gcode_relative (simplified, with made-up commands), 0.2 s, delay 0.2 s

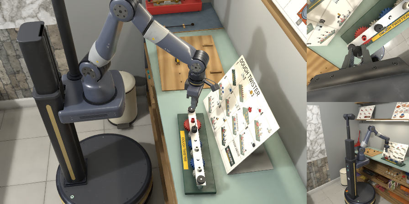R 468 -207 147, 0 0 -100, -47 -88 0, 24. Base. Camera 192 -1176 1162, 7 70 -71, 99 -12 -2

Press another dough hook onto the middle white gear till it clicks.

G91 G1 X-6.5 Y-47.1 Z5.7 A0.0 B0.2 C6.0 S0.0
